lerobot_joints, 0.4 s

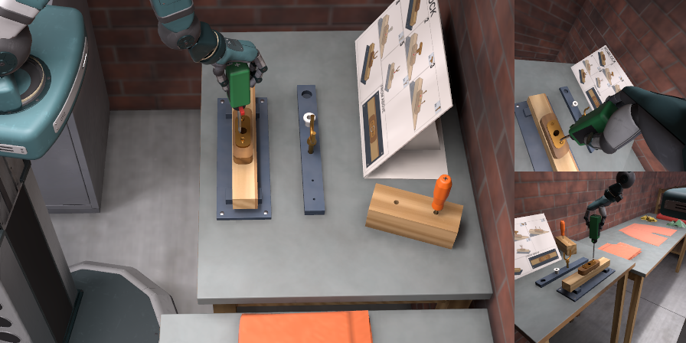R joints -30 34 138 -30 -4, 418 223 295, 3 -3 -100, 83 55 1, 35, tips 18 20 124, 22 72 125, 5 69 126. Torso joints 966. Camera 624 -888 1603, -9 56 -82, 99 15 0
{"j1.pos": -30.2, "j2.pos": 34.3, "j3.pos": 138.0, "j4.pos": -29.8, "j5.pos": -4.2, "grip.pos": 37, "thumb_x.pos": 18.0, "thumb_y.pos": 20.2, "thumb_z.pos": 124.3, "index_x.pos": 21.9, "index_y.pos": 71.7, "index_z.pos": 125.3, "middle_x.pos": 5.2, "middle_y.pos": 69.4, "middle_z.pos": 125.7, "t1.pos": 965.7}

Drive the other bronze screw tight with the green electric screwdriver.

{"j1.pos": -29.7, "j2.pos": 35.9, "j3.pos": 137.1, "j4.pos": -30.6, "j5.pos": -6.7, "grip.pos": 21, "thumb_x.pos": 19.1, "thumb_y.pos": 58.4, "thumb_z.pos": 110.1, "index_x.pos": 20.4, "index_y.pos": 54.3, "index_z.pos": 120.4, "middle_x.pos": 5.0, "middle_y.pos": 49.7, "middle_z.pos": 117.4, "t1.pos": 965.8}
